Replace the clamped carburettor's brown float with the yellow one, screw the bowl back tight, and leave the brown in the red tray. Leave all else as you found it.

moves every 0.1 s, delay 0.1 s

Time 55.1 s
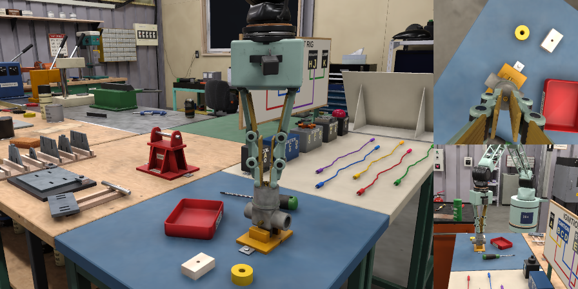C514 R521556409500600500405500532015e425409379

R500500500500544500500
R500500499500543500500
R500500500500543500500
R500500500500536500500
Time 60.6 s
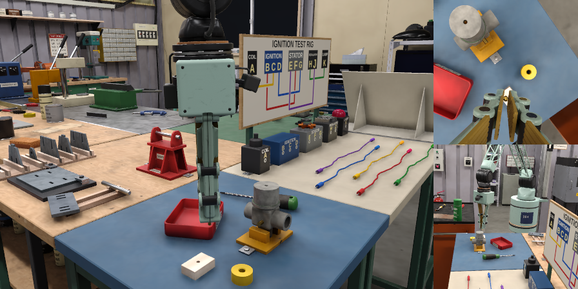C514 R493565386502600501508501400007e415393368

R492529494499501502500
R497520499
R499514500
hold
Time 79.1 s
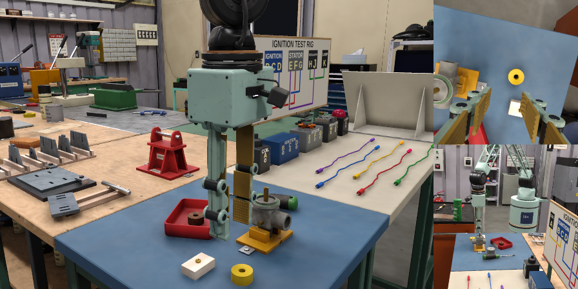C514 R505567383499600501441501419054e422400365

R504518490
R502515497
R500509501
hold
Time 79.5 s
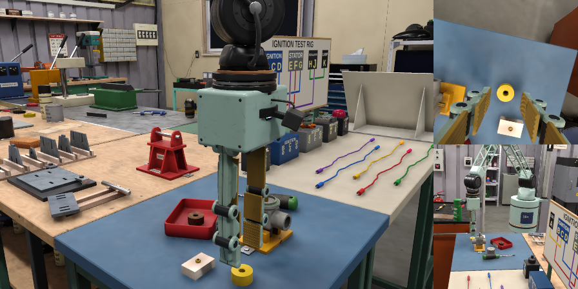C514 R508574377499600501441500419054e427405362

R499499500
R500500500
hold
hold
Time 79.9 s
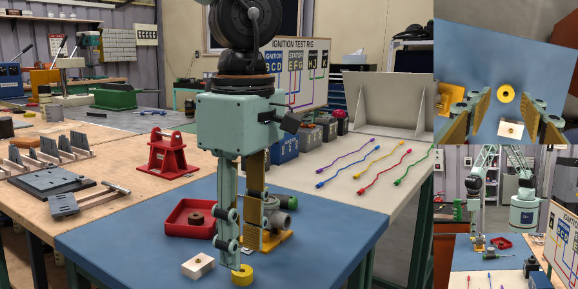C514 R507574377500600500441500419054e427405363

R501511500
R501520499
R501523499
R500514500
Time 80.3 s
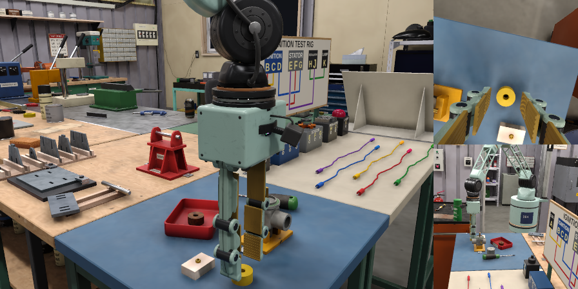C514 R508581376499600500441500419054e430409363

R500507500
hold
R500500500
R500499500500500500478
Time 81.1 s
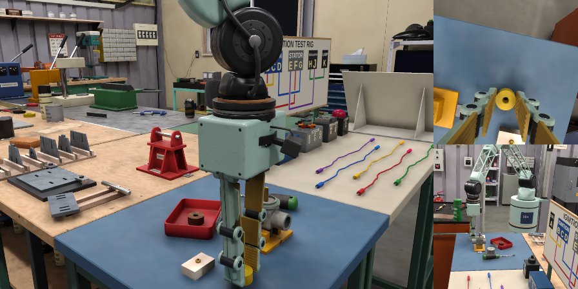C514 R508582376500600500441500419034e430410363

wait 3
R500493500
R500485501500498500500
R502471506500494500500
R505462512500489500500
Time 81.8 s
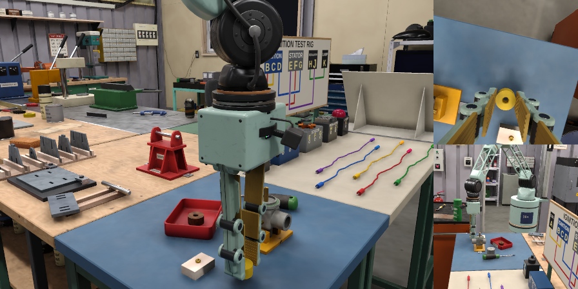C514 R508578377500600500442500418034e429408363

R510457522500486500500
R513457531500484500500
R516464539500483501500
R518468544500483501500
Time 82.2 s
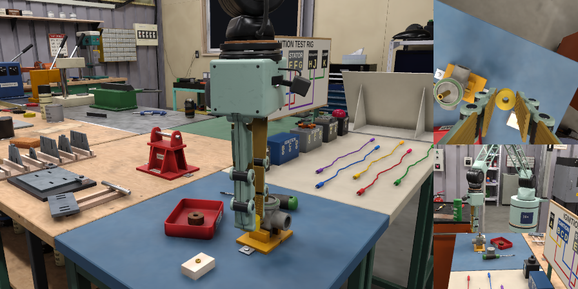C514 R513559389500600500463500407034e422401368

R519475545500484500500
R519481544500485500500
R514490535500489500500
R511500525501494500500
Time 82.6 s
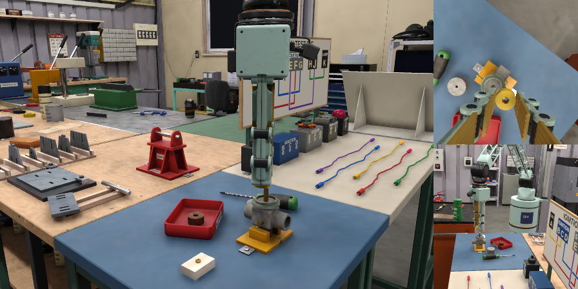C514 R519551404500600499481499402034e423404376

R505508513
R502510504
R500509500501500499500
hold
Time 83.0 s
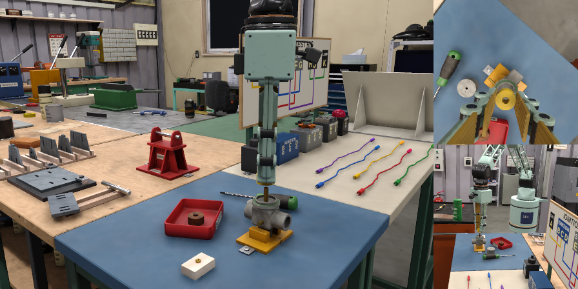C514 R521553409499600500484499401034e425408379

hold
hold
R501507500
R501514500
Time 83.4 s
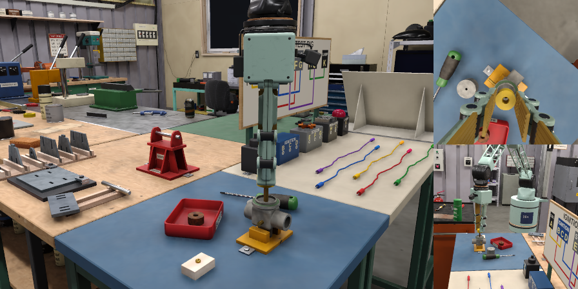C514 R521555409500600500485500401034e425408379

R501518500
R500515500
R500510500
R500508500
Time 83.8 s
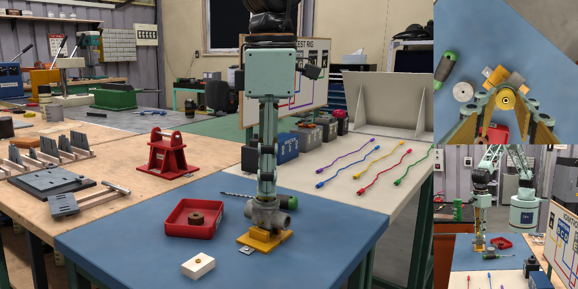C514 R522560409500600500485500401034e427411380

R500506500
R500504500
hold
hold
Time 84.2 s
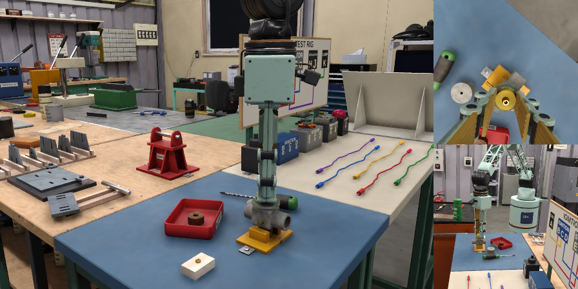C514 R522562409500600500485500401034e428412380

R500501500500500500515
hold
hold
hold
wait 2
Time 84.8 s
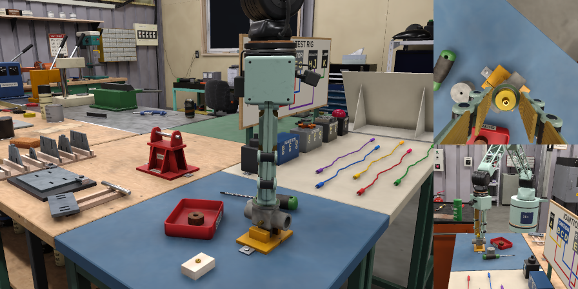C514 R522563409500600500485500401049e428412380

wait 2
R500492500
R500484501500502500518
R500476504500512500500
R499475508500523500500
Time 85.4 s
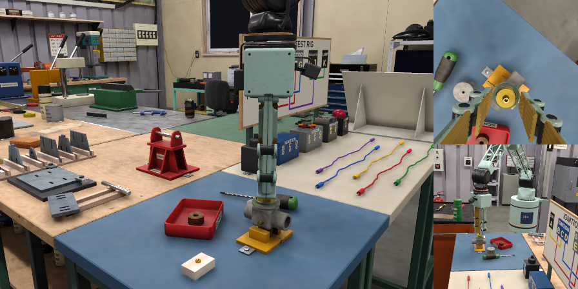C514 R522557409500600500478500402055e426410380

R499482516500531500500
R499491523500534500500
R499503528500536501500
R499508528500537501500
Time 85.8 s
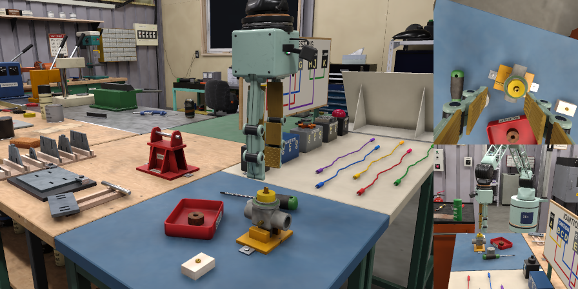C514 R521552416500600500442500419067e424408382

R499513527500537500500
R499516526500537500500
R498519524500538500500
R500522520501537499500
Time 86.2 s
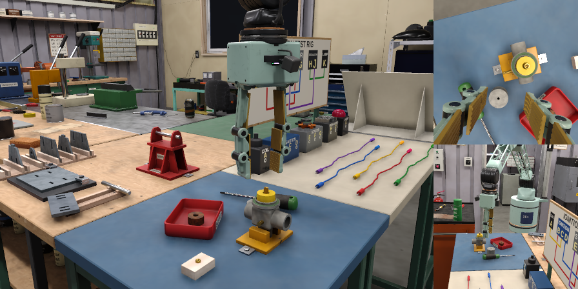C514 R521559428499600499406499466067e426415391

R500525517501535499500
R499527513501530499500
R499524508501519500500
R499517502
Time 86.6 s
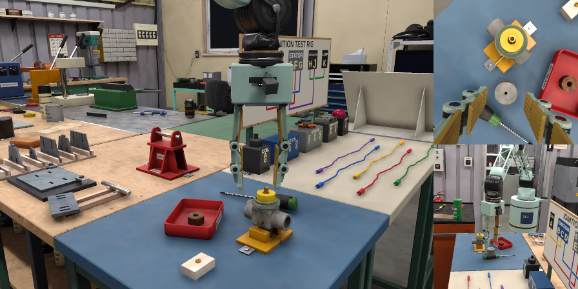C514 R521568434500600499400500506067e428420395

R501508500501501499500
hold
R500499500
hold
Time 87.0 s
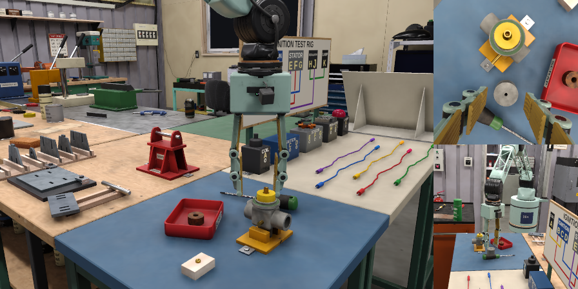C514 R521571434500600500400500508067e429422395

hold
hold
R500508499
R500517499
R500522499
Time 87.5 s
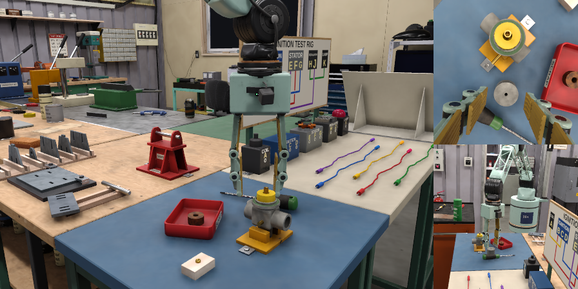C514 R521572434500600500400500508067e429422395

R500519500
R500514500
R500510500
R500504500
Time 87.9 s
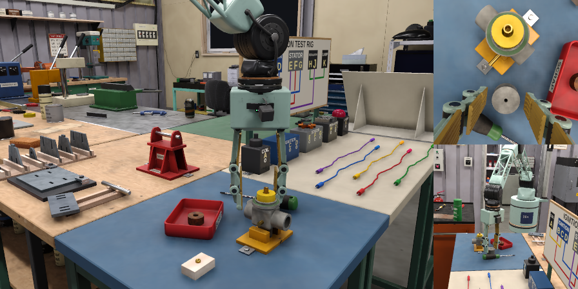C514 R521581434500600500400500508067e432427396

hold
hold
R500500500500500500477
hold
hold
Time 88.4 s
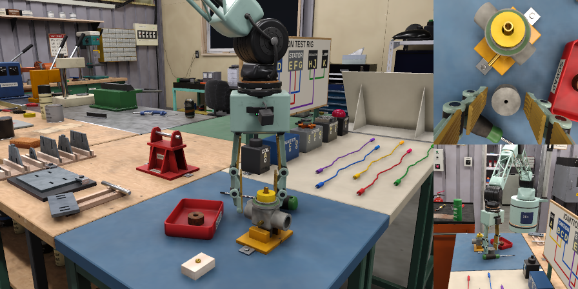C514 R521581434500600500400500508067e432427396

hold
hold
hold
hold
R500500500500500500496
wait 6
R500494500
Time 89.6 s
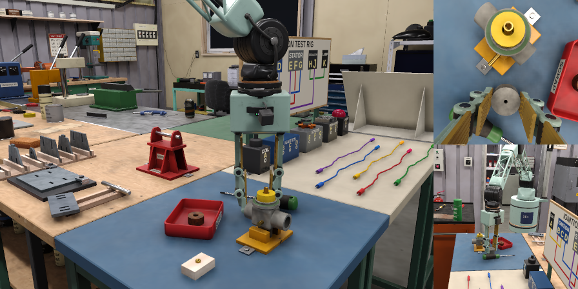C514 R521581434500600500400500508047e432427396

R500485500
R500470497
R500459493
R500451486
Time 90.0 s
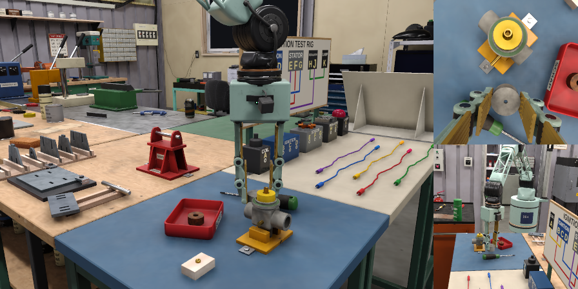C514 R521573433501600500400501508047e430424395

R500450478
R501456468
R501463461
R502477459
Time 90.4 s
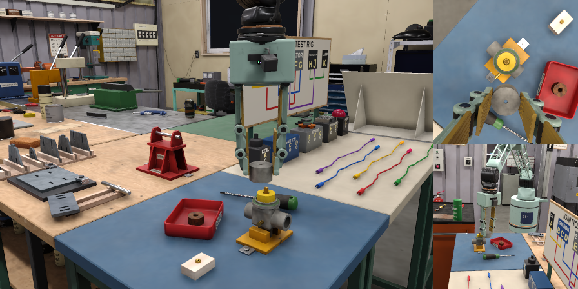C514 R521552421501600501400501508047e424409385

R501489462
R501504473
R501511486498500501500
R501515495
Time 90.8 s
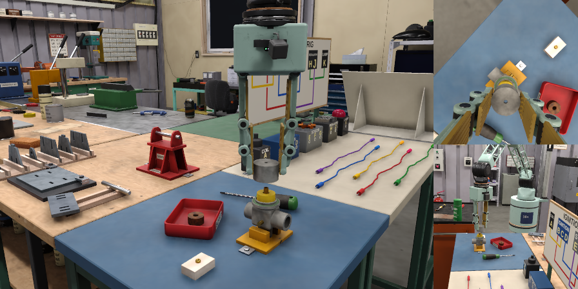C514 R521551409500600502400500508047e423406379

R500514499
R499508500
hold
hold
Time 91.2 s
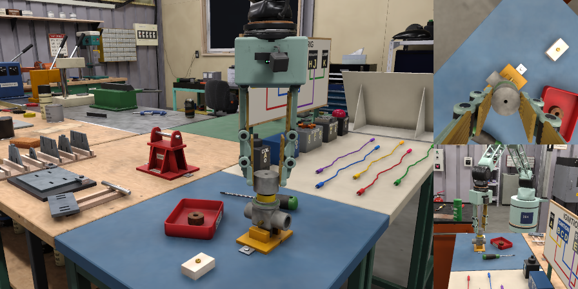C514 R521555409500600500400500508047e425409379

hold
R501506500
R500511500
R500514500
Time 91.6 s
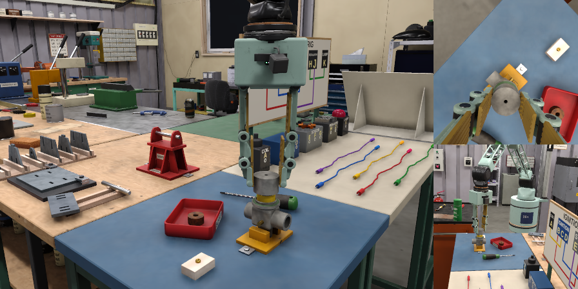C514 R521557409500600500400500508047e426409379

R500510500
R500506500
R500504500
R500502500
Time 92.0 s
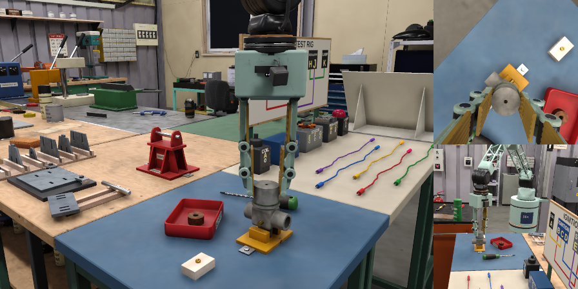C514 R521561409500600500400500508047e427411380

hold
hold
R500500500500500500515
hold
hold
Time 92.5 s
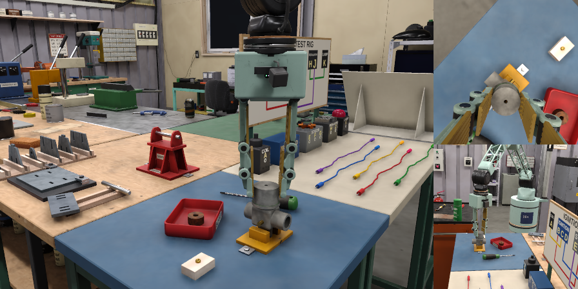C514 R521561409500600500400500508048e427411380

hold
hold
hold
R500493500
R500486500
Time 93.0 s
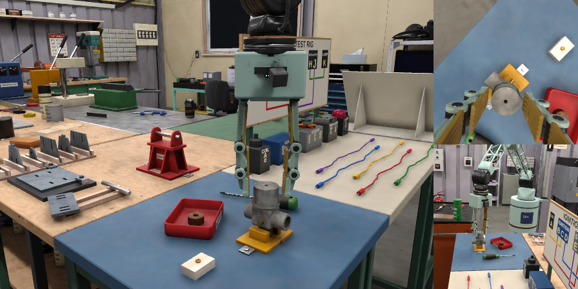C514 R521561409500600500400500508062e427411380

R497477498500497500500
R493475495500494500460
R485478488500490500500
R477485481500486500500
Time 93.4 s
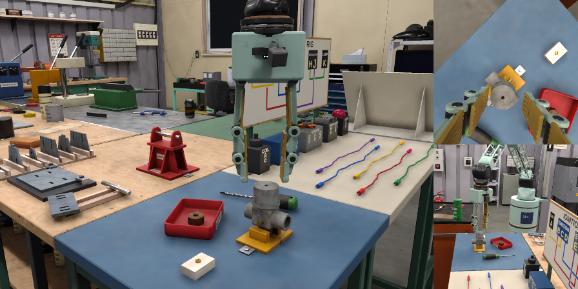C514 R519552407500600500400500503062e424406379

R469496475500483501500
R466503473500482501500
R466511472500482501500
R466516473499481501500
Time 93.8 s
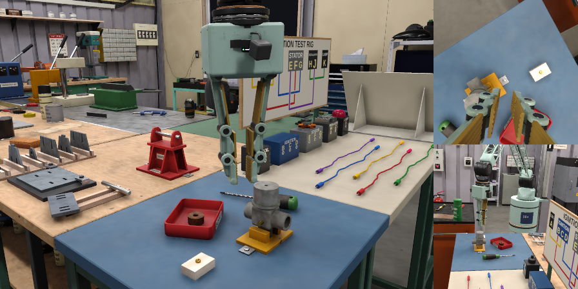C514 R507551397501600501402501479022e416396373

R468522474499481501500
R471527477499481502500
R475532479499482502500
R480535484499483501500
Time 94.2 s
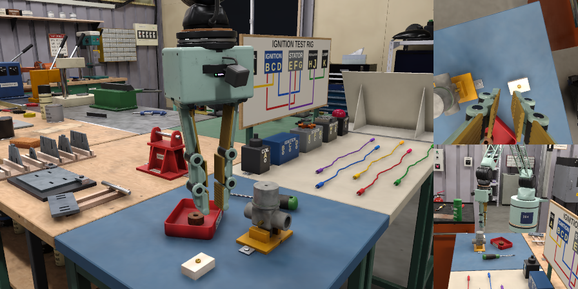C514 R494560387501600501412501453022e413391368

R486536490499486501500
R492533495499490501500
R498523498
R499514499
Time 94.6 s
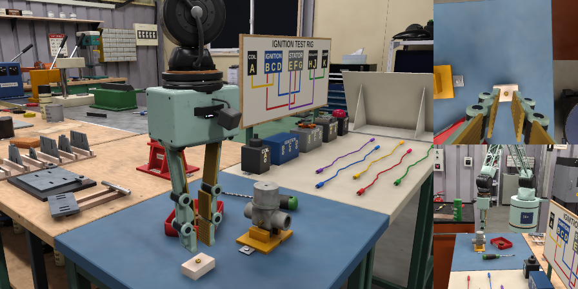C514 R490575383500600500422500438022e419397367

R500506500
hold
hold
hold
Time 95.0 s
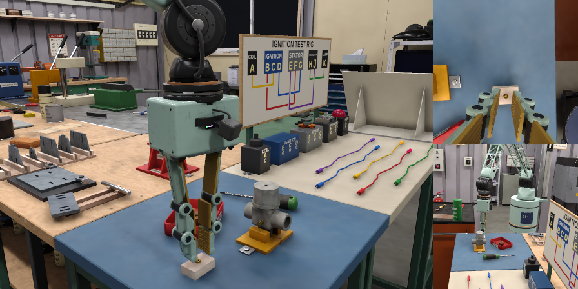C514 R490577383500600500421500438022e420398368

R500505500500500500493
R500510500
R500512500
R500508500
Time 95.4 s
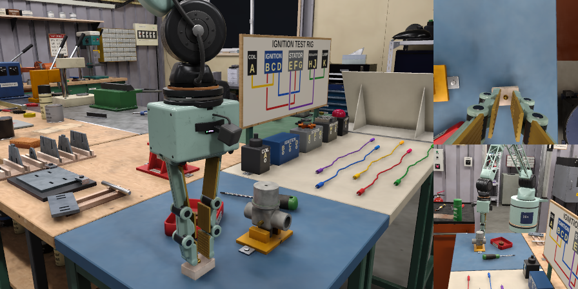C514 R490579383500600500421500438015e421399368

R500504500
hold
R500501500500500500492
hold
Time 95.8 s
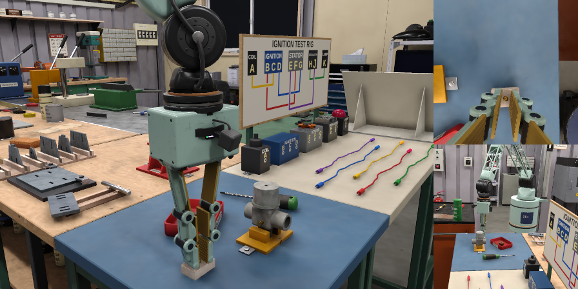C514 R490581383500600500421500438012e422401368

hold
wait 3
R500496500
R500490500500499500500
R501478501500495500500
